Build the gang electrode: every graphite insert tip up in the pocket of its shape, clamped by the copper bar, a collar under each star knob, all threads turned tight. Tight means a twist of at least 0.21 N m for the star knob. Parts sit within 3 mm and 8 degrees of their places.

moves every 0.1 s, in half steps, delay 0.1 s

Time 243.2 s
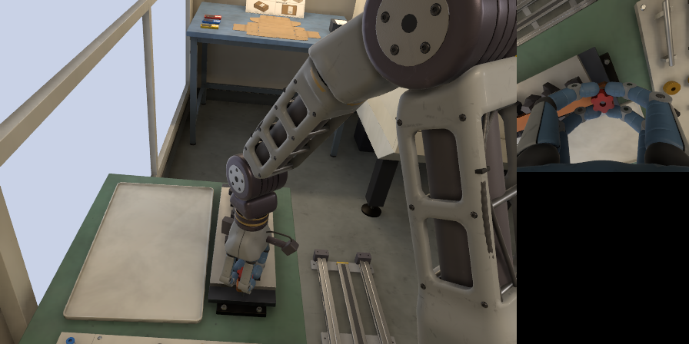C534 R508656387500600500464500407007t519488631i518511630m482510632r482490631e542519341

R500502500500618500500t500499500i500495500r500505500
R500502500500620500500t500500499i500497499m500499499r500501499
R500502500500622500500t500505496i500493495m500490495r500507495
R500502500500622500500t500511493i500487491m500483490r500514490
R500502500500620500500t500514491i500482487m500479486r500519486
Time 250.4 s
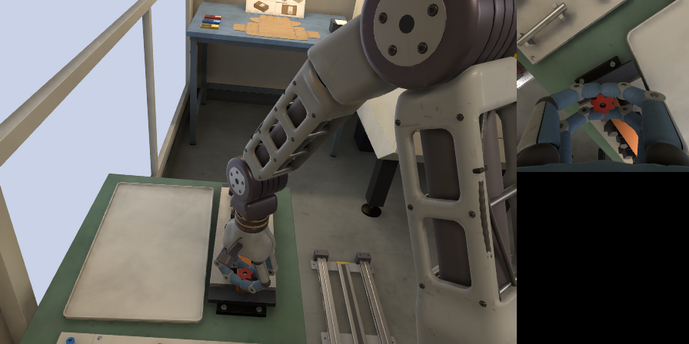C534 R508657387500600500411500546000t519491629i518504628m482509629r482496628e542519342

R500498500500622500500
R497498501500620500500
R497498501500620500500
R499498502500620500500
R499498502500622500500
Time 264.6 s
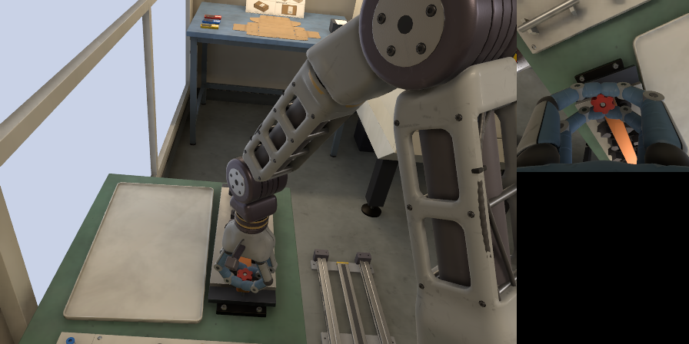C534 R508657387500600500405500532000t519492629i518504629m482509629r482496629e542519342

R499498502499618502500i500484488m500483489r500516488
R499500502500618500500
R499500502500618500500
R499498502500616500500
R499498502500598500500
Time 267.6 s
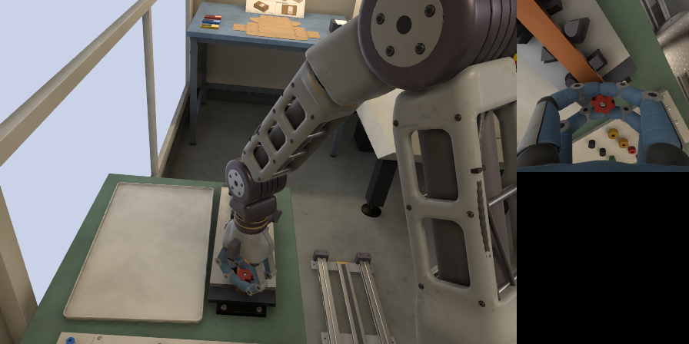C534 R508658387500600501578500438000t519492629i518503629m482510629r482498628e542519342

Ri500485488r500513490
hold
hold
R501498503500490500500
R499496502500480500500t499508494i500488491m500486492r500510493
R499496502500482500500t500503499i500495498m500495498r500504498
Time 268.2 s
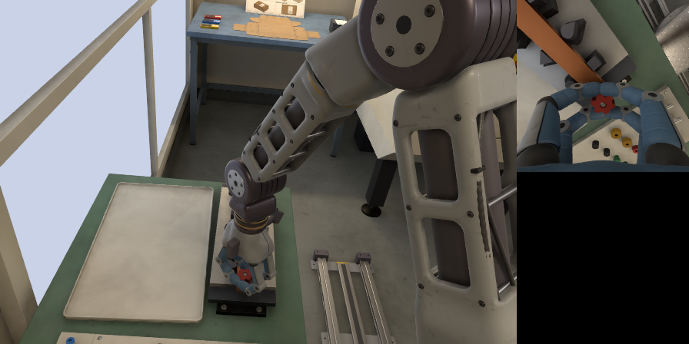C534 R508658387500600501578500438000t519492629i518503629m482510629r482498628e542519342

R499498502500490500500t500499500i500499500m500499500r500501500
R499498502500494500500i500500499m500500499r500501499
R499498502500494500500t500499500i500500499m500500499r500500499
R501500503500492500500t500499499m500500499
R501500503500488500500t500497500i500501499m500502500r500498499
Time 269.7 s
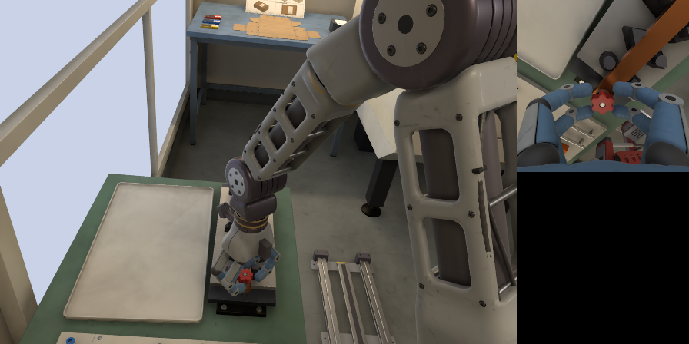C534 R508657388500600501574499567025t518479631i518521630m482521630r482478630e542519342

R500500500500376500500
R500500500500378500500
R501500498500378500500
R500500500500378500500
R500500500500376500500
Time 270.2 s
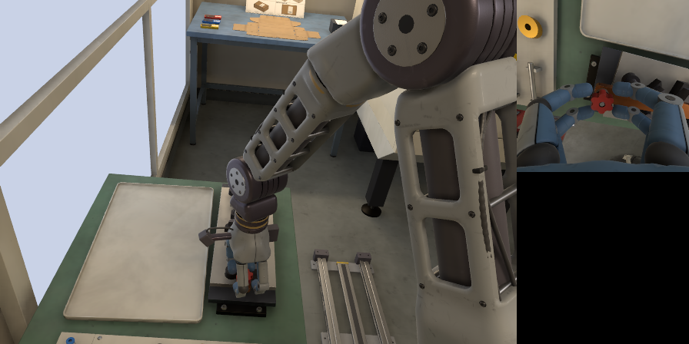C534 R508657387499600501463499593025t518480631i518520630m482520630r482479631e542519342

R500500500498376499500
R502500501500376500500
R502500501500378500500
R500500500500378500500
R498500499500382500500
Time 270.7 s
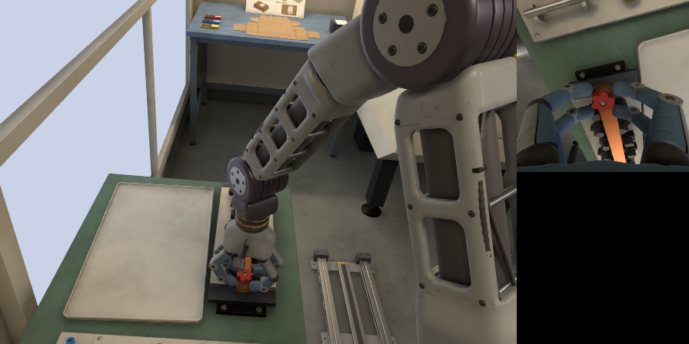C534 R508657388499600500402499518025t518480631i518520630m482520630r482479631e542519342

R500500500500406500500
R500500500500436500500i500499500m500498500r500502500
R499500502500468500500t500503500i500495500m500495500r500505500
R500500500
Rt500504500i500495500m500495500r500505500
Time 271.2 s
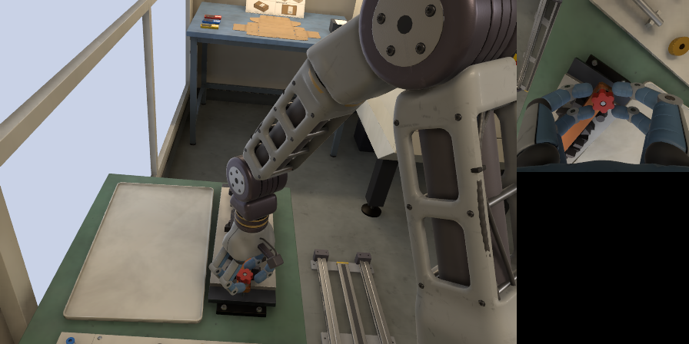C534 R508657388500600500420500441024t518480631i518520630m482520630r482480631e542519342

Rt500504500i500495500m500495500r500505500
Ri500495500m500495500r500505500
Rt500503500i500495500m500495500r500505500
Rt500504500i500495500m500495500r500505500
Rt500504500i500495500m500495500r500505500
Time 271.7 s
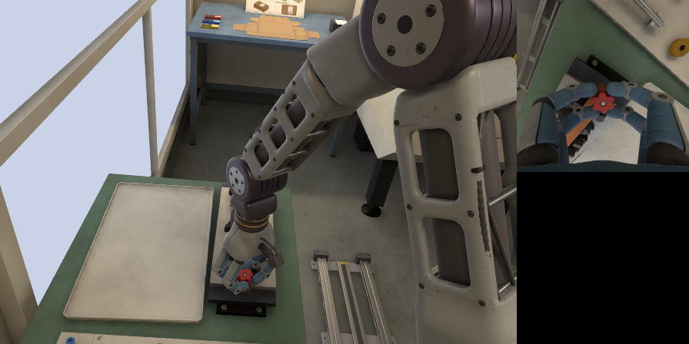C534 R508657387500600500420500440011t518485631i518513631m482512630r482487631e542519342

Rt500504500i500495500m500499500r500505500
Rt500504500i500495500m500501500r500505500
Rt500500499i500499499m500498499r500501499
Rt500504496i500492494m500490494r500508494
Rt500508494i500485489m500483490r500514490
R500500500500504500500
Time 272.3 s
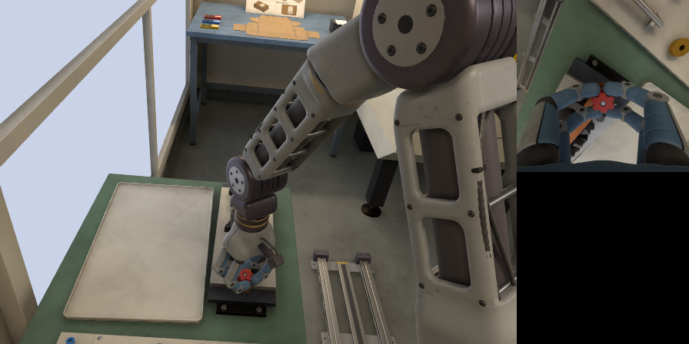C534 R508657387500600500420500440003t518490630i518509631m482509631r482493631e542519342

R502498501500522500500i500486491
R502498501500548500500t501509494i500485490m500485490r500515490
R500500500500582500500t501511493i500484488m500483488r500515489
R500500500500606500500m500481487
R500498500500600500500i500487490
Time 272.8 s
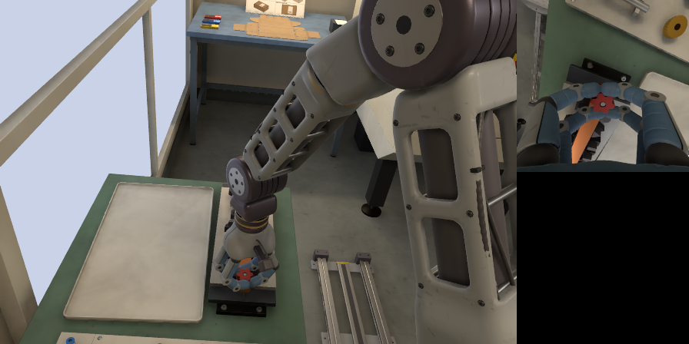C534 R508658387500600500405500468000t519490630i518504629m482508630r482496629e542519342

R502498501500578500500i500488492m500481488
R502498501500546500500i500487490r500514489
hold
Rt499513492i500486489m500479487r500516489
hold
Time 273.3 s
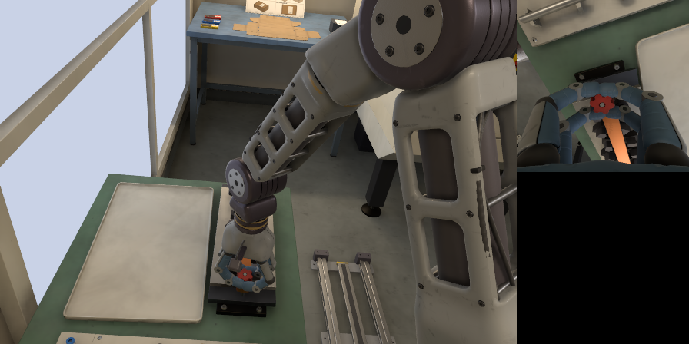C534 R508658387500600501403500524000t519490630i518502628m482508630r482497629e542519342

R500498500498506499500
R500498500500522500500
R500498500499538502500
R500498500499548502500
R500498500500550500500
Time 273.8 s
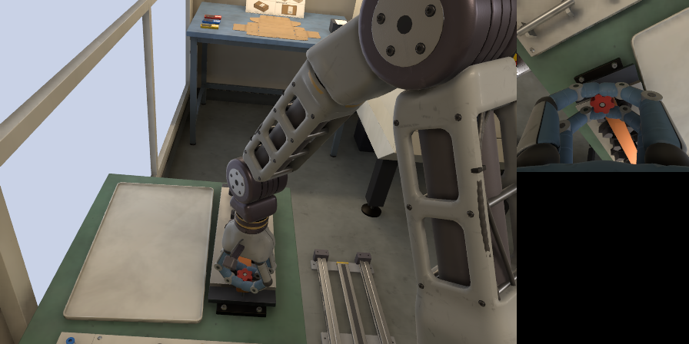C534 R508658387499600500408499540000t519490630i518501629m482509630r482498629e542519342

R500500500500550500500
R500500500500548500500
R500500500500532500500
hold
hold
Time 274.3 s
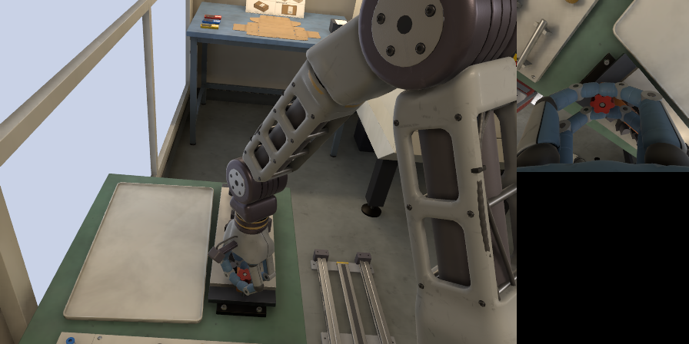C534 R508658387500600501427499568000t519490630i518501629m482509630r482498629e542519342

R500500500499546502500
R500500500499584502500
R500498500498568499500
hold
R500500500500508500500
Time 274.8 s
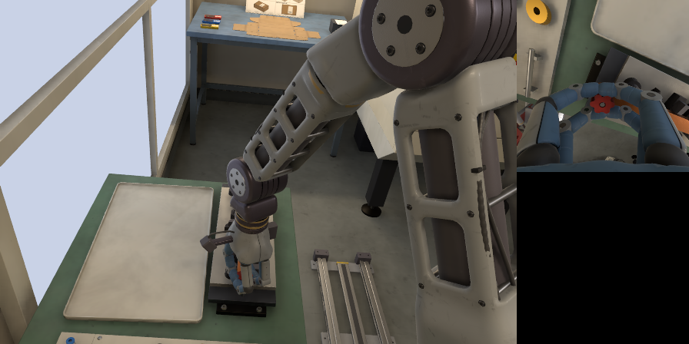C534 R508658387500600500458500591000t519490630i518501629m482509630r482499629e542519342

hold
hold
R500498500500532500500
R500498500500556500500
R498498499500546500500
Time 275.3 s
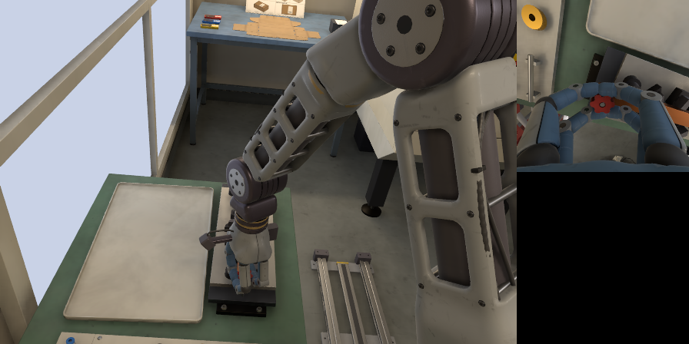C534 R508658387500600501469499595000t519490630i518501629m482510630r482499629e542519342

hold
hold
hold
R499498502500532500500
R497498501500556500500
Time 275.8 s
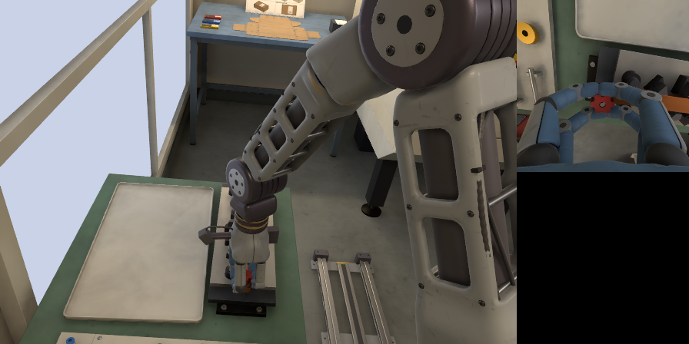C534 R508658387500600500482500598000t519490630i518501629m482510630r482499630e542519342

R497498501500546500500
hold
hold
hold
R497498501502522501500
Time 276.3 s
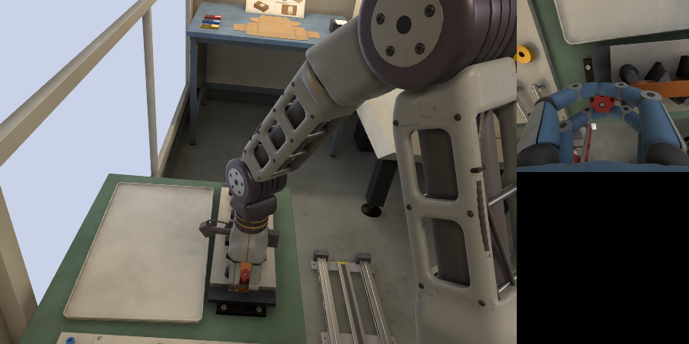C534 R508658387500600500505500600000t519490630i518501629m482510630r482500630e542519342

R497498501502536501500
R497498501499530502500
hold
hold
R497498501500524500500
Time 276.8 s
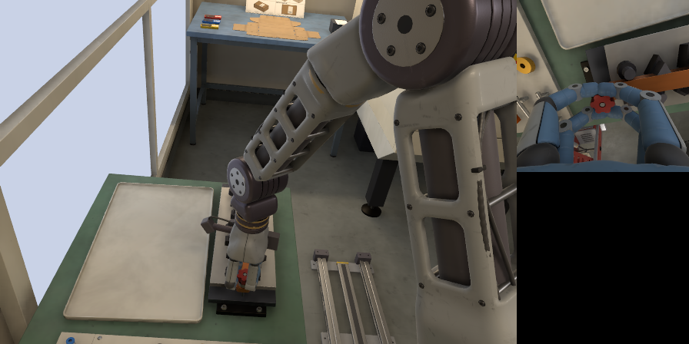C534 R508658387499600500518500598000t519489630i518500629m482510630r482500630e542519342

R497498501500536500500
R497498501502530501500
hold
R497498501500514500500t500515491i500487488m500476486r500513487
hold
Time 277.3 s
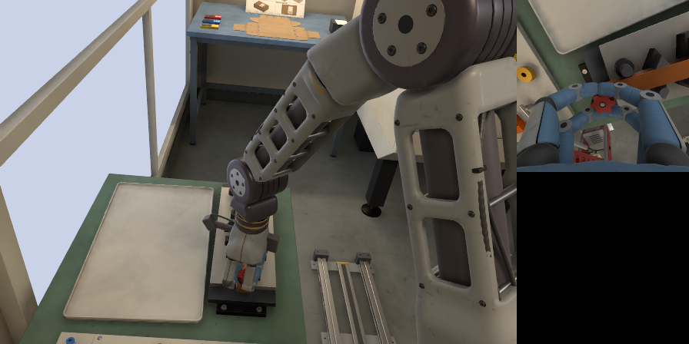C534 R508658387499600501529500596000t519489630i518500629m482511630r482501630e542519342

hold
R497498501502466501500
R497498501502428501500
R497498501500444500500t500509494i500495492m500484491r500506492
Rt500496501i500509499m500502498r500491499
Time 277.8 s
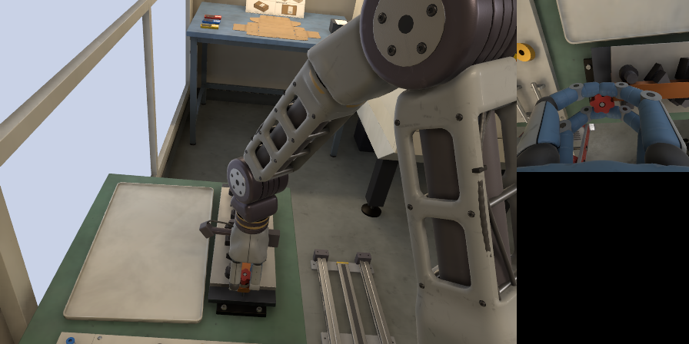C534 R508658388499600501496499600000t519492630i518501630m482508630r482498630e542519342

R497498501500498500500t499486502i500520501m500514501r500481501
Rt499484503i500522502m500516501r500479502
Rt499486502i500523503m500516501r500478502
Rt500495500i500515501m500507500r500481502
Rt500500499i500503500m500501500r500493500
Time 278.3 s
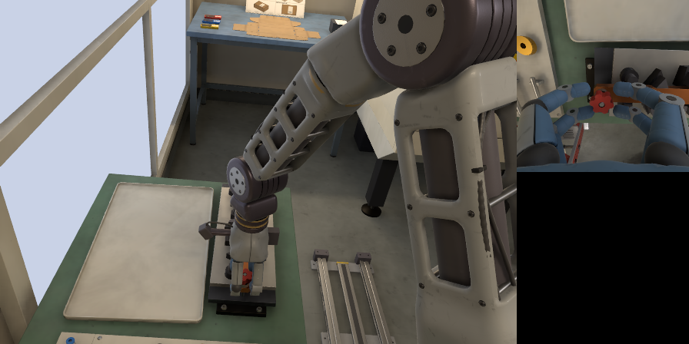C534 R508657388499600500494500600033t518475632i518524631m482524631r482477630e542519342

Ri500498500r500501500
Rt500502499i500496500r500505500
hold
hold
R500496500
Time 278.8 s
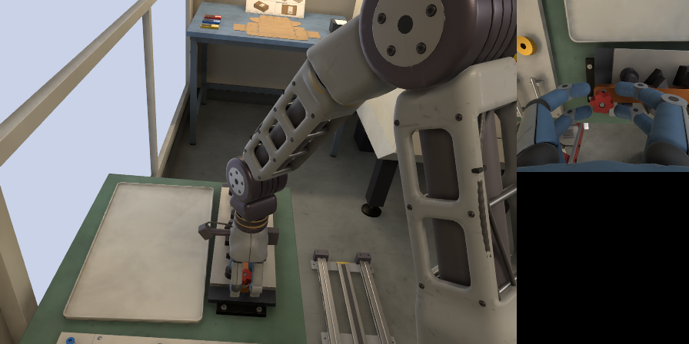C534 R508657388499600500494499600030t518477631i518524630m482523631r482476630e542519342

R500484500
R500472504500498500500
R500464522500484500500
R501462544500466500500
R500472574500444500500
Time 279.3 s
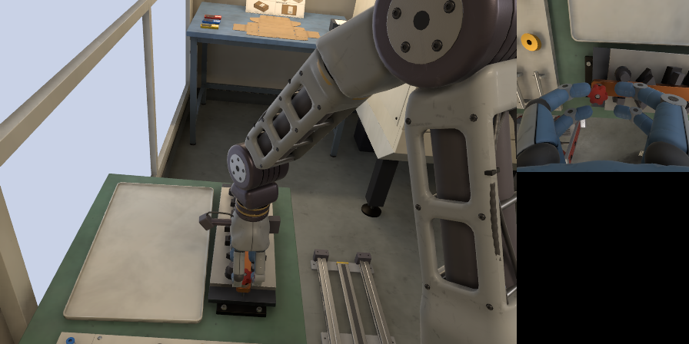C534 R508651390499600500486499599030t518477631i518523630m482523631r482477630e544518340

R499488597500428500500i500499500m500498500r500501500
R498500610500418500500t500503500i500497500m500497500r500503500
R501500613500416500500t500501498i500495498m500495498r500505498
R501500613500416500500t500500499i500499500m500499500r500501500
R499502612500416500500t500499500i500499500m500499500r500501500
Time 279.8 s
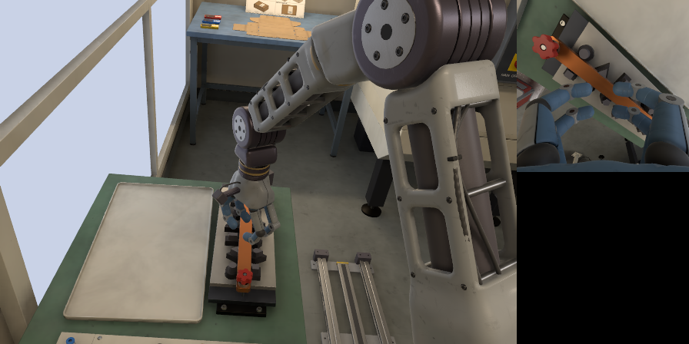C534 R508648417499600499427500568025t518479630i518520630m482520630r482480630e543524352

R500502610502416501500t500505498i500493497m500493497r500507497
R500502610502414501500t500501501i500500501m500500501r500500501
R499500612502414501500t500502500i500498500m500498500r500502500
R499502612502416501500t500499502i500503502m500504502r500497502
R502500611502416501500i500502501
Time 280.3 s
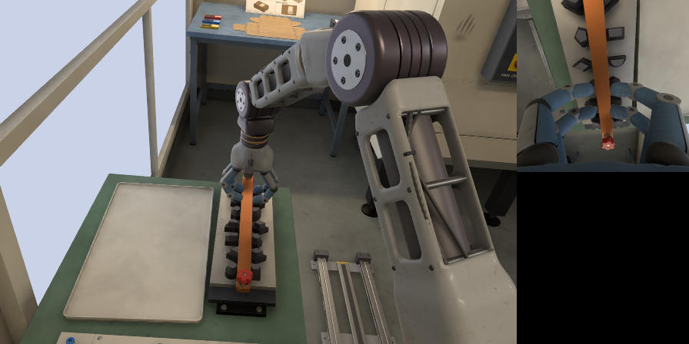C534 R508648443500600499400500506021t518480630i518518630m482517630r482482630e541537370

R501502608502418501500
R500502601502424501500
R499502588502432501500
R499504571502444501500
R501508556502458501500
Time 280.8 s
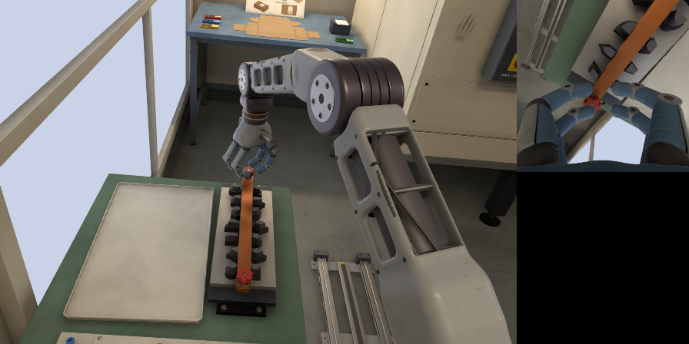C534 R508649472500600499423499436023t518480631i518520630m482520630r482481630e540557387

R500512537502474501500
R499514519502486501500
R500510506
R499506502
hold
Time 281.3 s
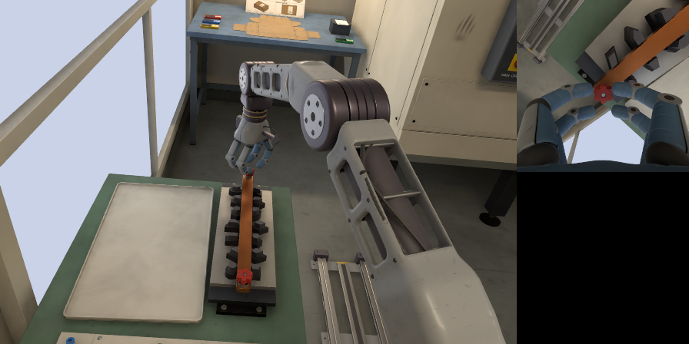C534 R508651478500600500435500424023t518480631i518520630m482520630r482481630e539567392

hold
R500500500
hold
R500502500
R500506500
R500512500
R500518500
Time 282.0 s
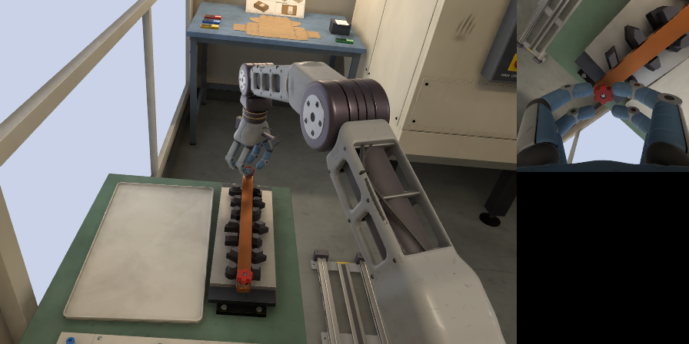C534 R508652478500600500435500424023t518480631i518520630m482520630r482481630e539567392

R501522498501500498500
R501520498
R500512500t500503500i500498500m500498500r500501500
R500506500t500506500i500495500m500495500r500505500
hold
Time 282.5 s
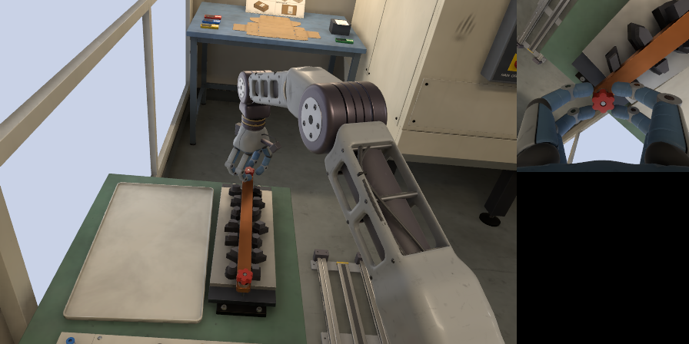C534 R508657478501600500435501424021t518481631i518519630m482519630r482481630e539569393

Rt500504500i500495500m500495500r500505500
Rt500503500i500495500m500495500r500505500
Ri500495500m500495500r500505500
Rt500503500i500495500m500495500r500505500
Rt500504500i500495500m500495500r500505500
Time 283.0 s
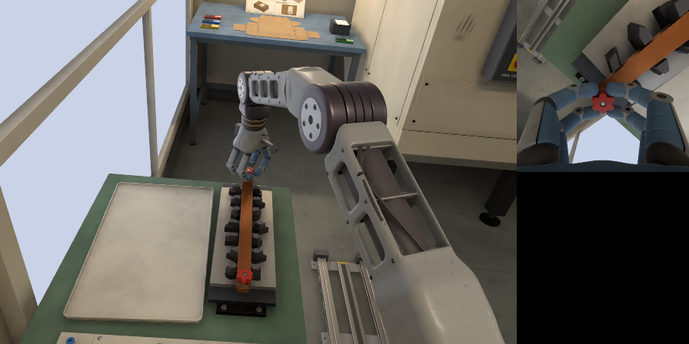C534 R508657478501600500435501424008t518488631i518511631m482512631r482489630e539569393

Rt500504500i500495500m500495500r500505500
Rt500504500i500500499m500499500r500501500
Rt500500499i500498499m500499499r500501499
Rt500504496i500491494m500491494r500509494
Rt500509492i500483489m500484489r500516489
Rt500512491i500480486m500480486r500520486
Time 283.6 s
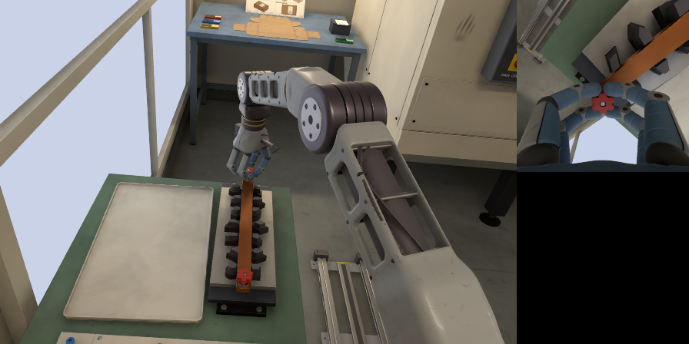C534 R508657478501600500435501424000t518491630i518508630m482508630r482492630e539569393

R500498500500504500500t500511493i500482488m500482488r500518488
R502498501500516500500m500483489
R502498501500532500500
R500498500500550500500
R500498500500564500500i500485490m500482488
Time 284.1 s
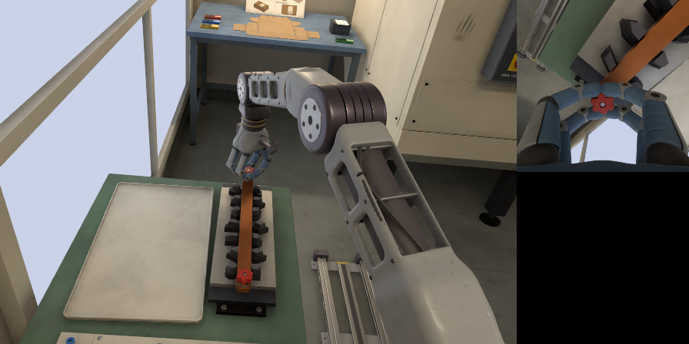C534 R508657478501600500424501435000t518492630i518505629m482508630r482495629e539569393

R500498500500572500500r500514490
R500498500500572500500
R500498500500572500500t500512492i500488491r500512491
R500498500500566500500
R500498500499542502500
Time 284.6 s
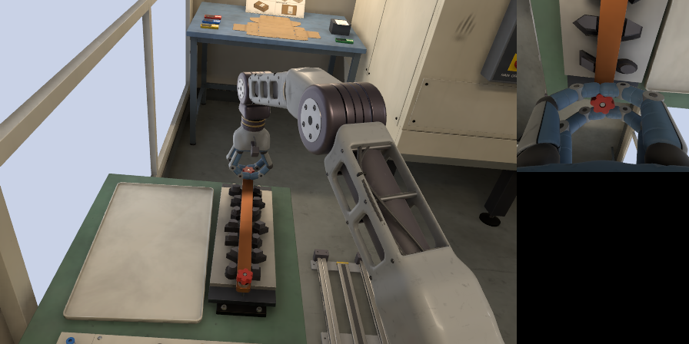C534 R508657478501600500400501492000t519491630i518503628m482509630r482497628e539569393

hold
R500498500500504500500
hold
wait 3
Ri500489492m500480486r500512492
R500496500
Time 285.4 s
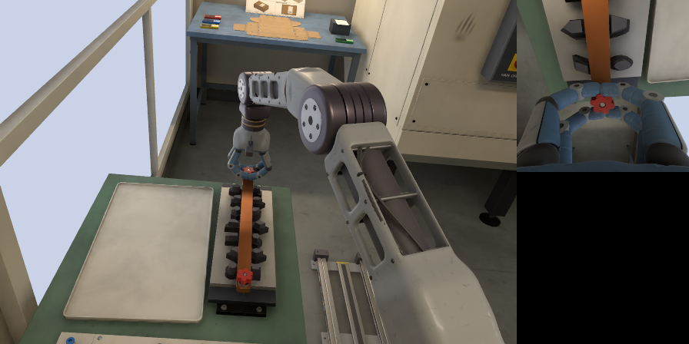C534 R507657478500600500400500503000t519491630i518503629m482509630r482497629e539569393

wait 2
R500496500500522500500
R500496500500546500500
R500496500500574500500
R500498500500594500500
R500498500500590500500
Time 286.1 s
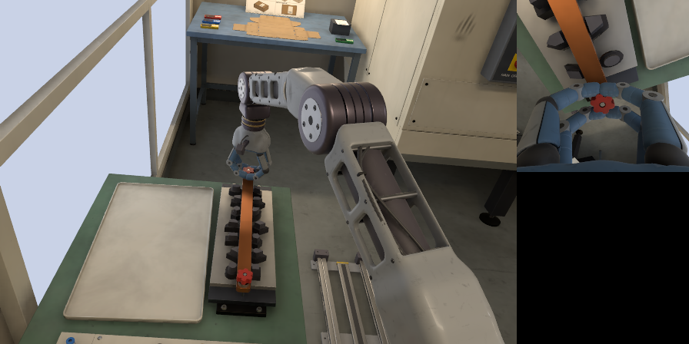C534 R507657478500600500408500540000t519491630i518503629m482509630r482497629e539569393

R500498500500570500500
R500496500500540500500
hold
hold
Rt499513491i500490493r500511492
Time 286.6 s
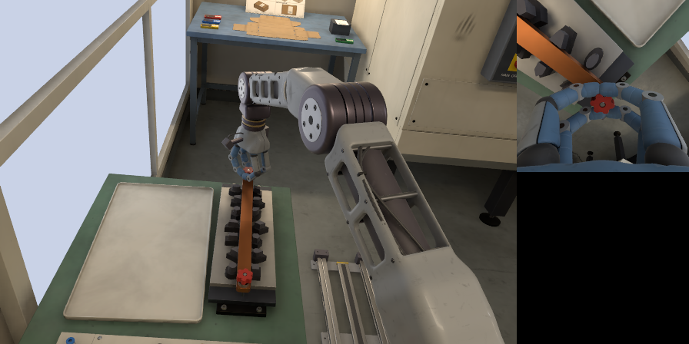C534 R507657478500600500432500573000t519491630i518502629m482509630r482497629e539569393

hold
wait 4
R500496500500522500500
R500494500500542500500
R500496500500550500500
R500496500500550500500t501514490i500491493m500479485r500510493
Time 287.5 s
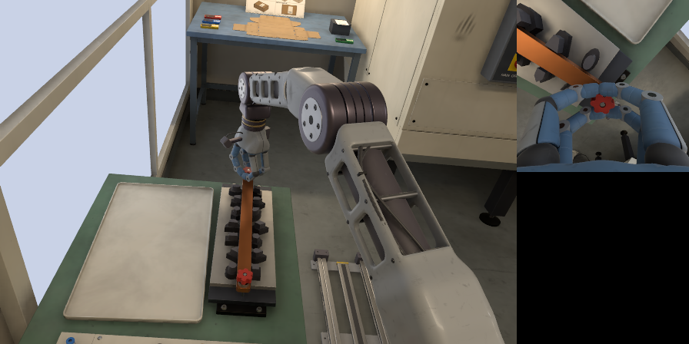C534 R507657478500600500442500581000t518490630i518502629m482509630r482498629e539569393

R500496500500550500500
R500496500500548500500
R498496499500532500500
Rt499512492i500488488m500480487r500513488
hold
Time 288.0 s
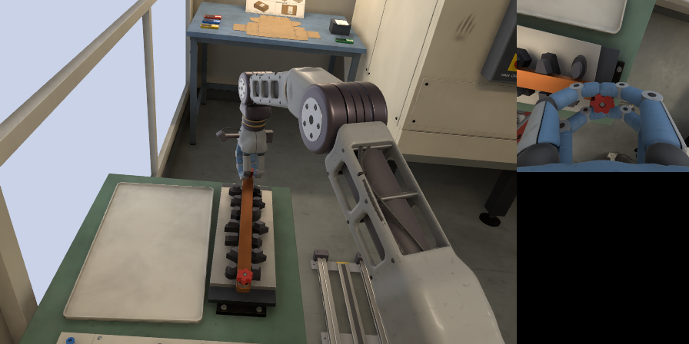C534 R507657478500600500476500597000t519491630i518502629m482509630r482498629e539569393

R500496500500504500500
hold
hold
hold
R498496499500546500500
R498496499500580500500
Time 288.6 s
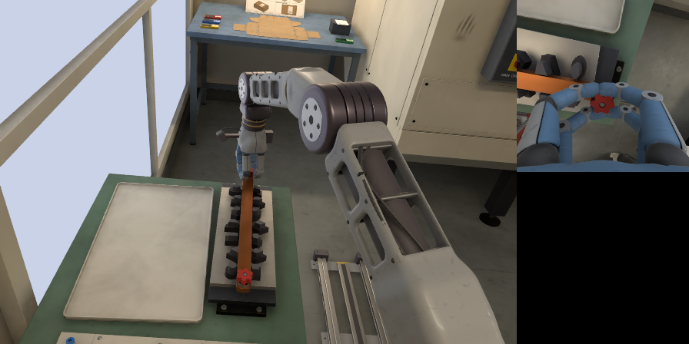C534 R507657478500600500480500598000t518490630i518501629m482509630r482498629e539569393

R498496499500564500500
R498496499500528500500
hold
hold
R498496499500546500500
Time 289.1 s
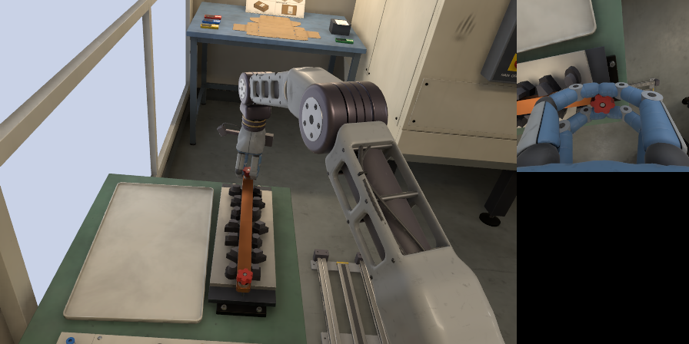C534 R508657478499600500515500599000t518490630i518501629m482510630r482498629e539569393

R498496499500582500500
R498496499500566500500
R497496501500530500500
Rt500514492i500487489m500478487r500513489
hold
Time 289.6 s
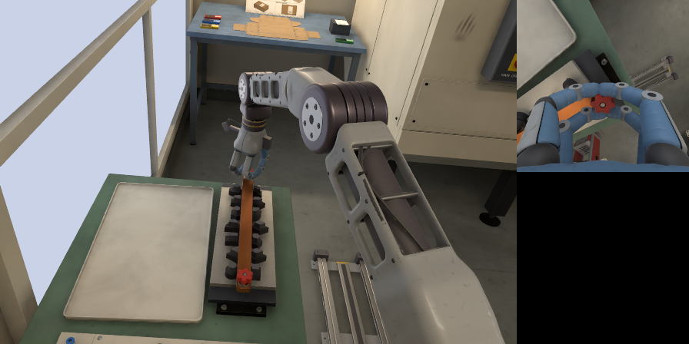C534 R508657478499600500551500586000t518490630i518501628m482510630r482499628e539569393

R498496499500512500500
R497496501500546500500
R497496501500578500500
R497496501501564498500
R497496501501530498500
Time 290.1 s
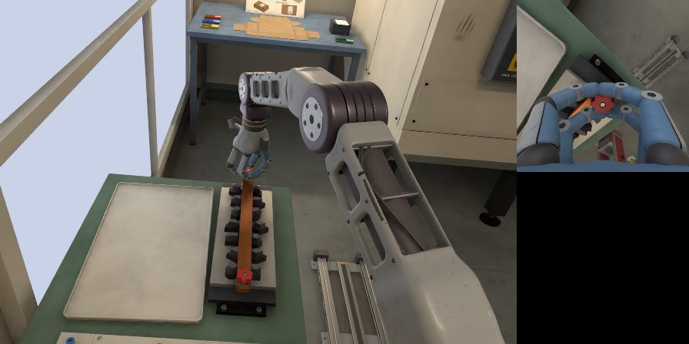C534 R508657478499600500572500570000t519490630i518501629m482510630r482499629e539569393

hold
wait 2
R497496501502510501500
R497496501502534501500
R499496502500554500500
R499496502500544500500
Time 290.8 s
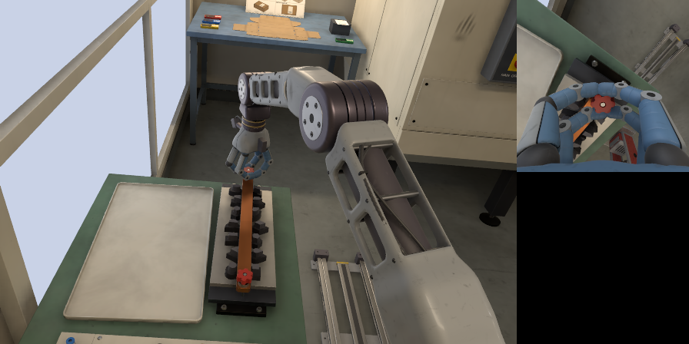C534 R508657478500600501583499556000t519490630i518500629m482510630r482500629e539568393

R497496501500524500500t500515491i500488487m500476486r500512487
hold
hold
hold
R499496502
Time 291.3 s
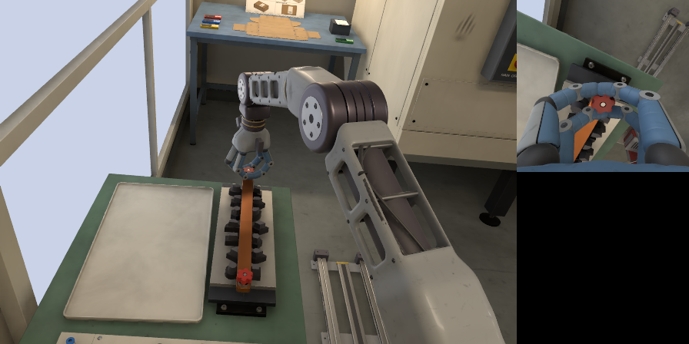C534 R508657478500600501590499545000t519490630i518499630m482511630r482501629e539568393

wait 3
R499496502499470502500
R499496502499430502500t500515492i500488488m500476487r500511488
R499496502500446500500t500509495i500495493m500485492r500504493
R497496501500482500500t500496500i500510499m500502498r500491499
Rt500486501i500520501m500514501r500481501
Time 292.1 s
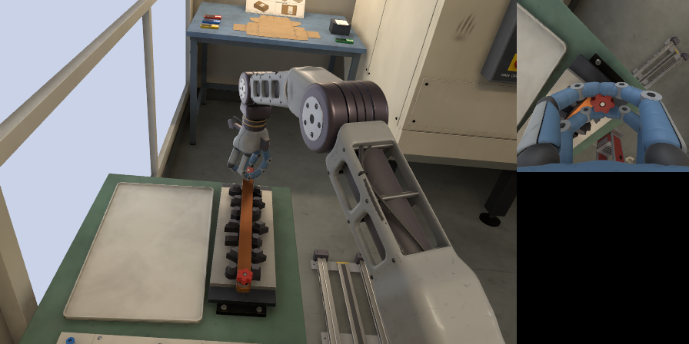C534 R508657478499600501569500572000t519492630i518502630m482508630r482497630e539568393

Rt499484502i500522502m500516501r500479502
Rt499485501i500524502m500515501r500477502
Rt499495500i500519501m500507500r500480502
Rt500500499i500505500m500501500r500494500
Ri500498500r500502500
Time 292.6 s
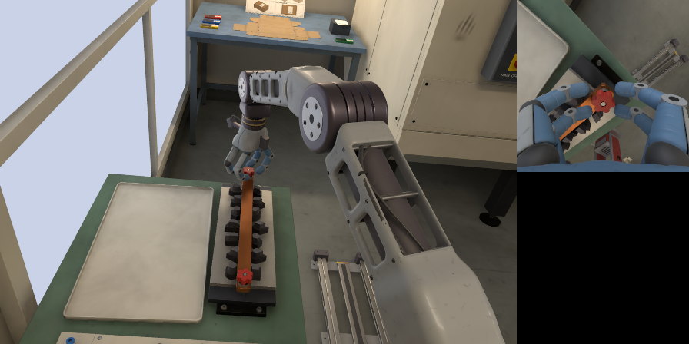C534 R507656478499600501569500572033t518475631i518524630m482524631r482477630e539568393

Rt500502500i500495500
Rr500504500
hold
R502496501
R500486500
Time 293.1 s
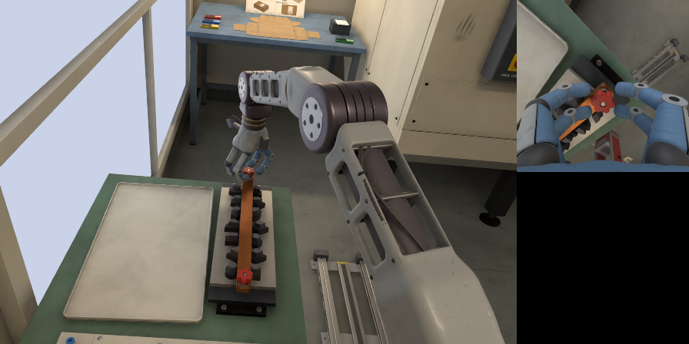C534 R507656478499600500569500572031t518477631i518524630m482523631r482477630e539568393

R500472500t500497500i500502501m500503500r500497501
R498448499500498500500t500493500i500506501m500506500r500494501
R499428497500496500500t500490502i500509502m500510502r500491502
R491414490500488500500t500489506i500511506m500511506r500489506
R483410484500480500500t500489510i500512510m500512510r500488510
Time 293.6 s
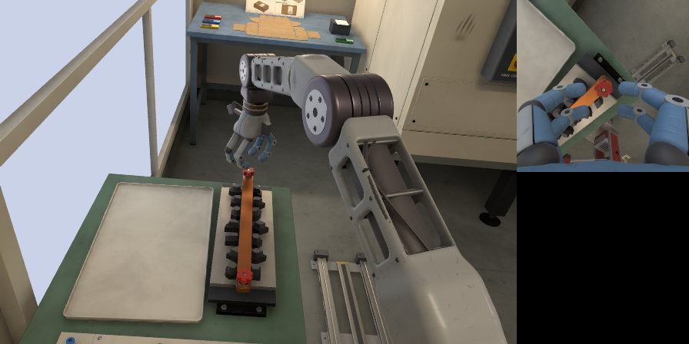C534 R507644478499600501567500574045t518469632i518530632m482530632r482470632e540565391

R475418477500472500500t500491512i500511512m500511512r500492511
R473428472500468500500i500507509m500507509r500493509
R473440472500470500500
R476452475500474500500t500497502r500498502
R483468484500480500500t501500500
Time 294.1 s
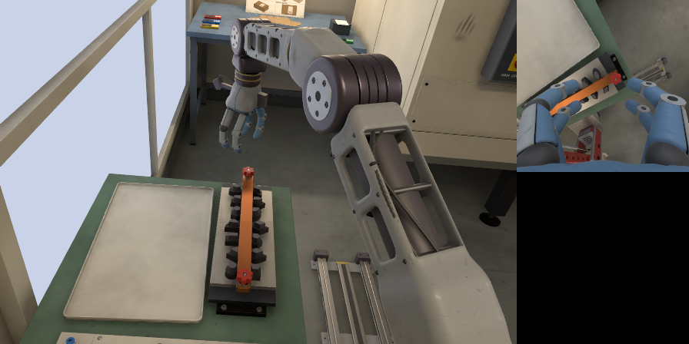C534 R501625471499600501547500588069t518458645i518543645m482543645r482457645e538555385

R489480489500488500500t500500499
R495490496t500501499
Rt500499500
R500502500498500499500
hold
